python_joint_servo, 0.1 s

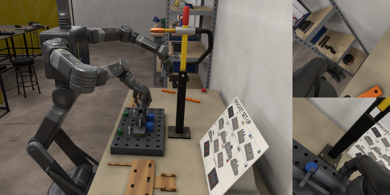R joints 80 52 -96 128 38 -76 84, 419 -170 136, 1 0 -100, 100 -1 1, 22, tips 14 27 124, 23 64 125, 6 64 125, -10 42 56, -22 41 51. L joints 88 48 -110 69 57 -73 101, 573 470 103, 0 2 -100, -38 -92 -2, 36, tips 15 -21 124, 24 -72 126, 6 -72 125, -10 -40 66, -21 -39 60. Torso joints 375. Base. Camera 519 -1345 670, -6 92 -39, 100 7 0
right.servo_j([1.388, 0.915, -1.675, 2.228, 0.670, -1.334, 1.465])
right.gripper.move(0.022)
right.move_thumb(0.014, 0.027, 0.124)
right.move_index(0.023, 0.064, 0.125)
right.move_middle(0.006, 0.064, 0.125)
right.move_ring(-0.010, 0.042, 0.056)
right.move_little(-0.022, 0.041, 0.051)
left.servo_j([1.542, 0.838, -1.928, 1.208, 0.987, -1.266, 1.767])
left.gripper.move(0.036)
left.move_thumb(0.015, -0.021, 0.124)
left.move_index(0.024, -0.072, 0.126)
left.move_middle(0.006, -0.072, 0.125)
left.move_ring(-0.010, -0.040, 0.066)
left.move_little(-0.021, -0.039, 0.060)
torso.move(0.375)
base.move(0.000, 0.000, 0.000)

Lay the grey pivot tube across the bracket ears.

right.servo_j([1.353, 0.836, -1.692, 2.226, 0.622, -1.380, 1.532])
right.gripper.move(0.007)
right.move_thumb(0.016, 0.040, 0.121)
right.move_index(0.022, 0.056, 0.123)
right.move_middle(0.006, 0.057, 0.123)
right.move_little(-0.021, 0.040, 0.052)
left.servo_j([1.542, 0.839, -1.928, 1.210, 0.986, -1.267, 1.769])
left.move_thumb(0.015, -0.021, 0.125)
left.move_middle(0.006, -0.072, 0.126)
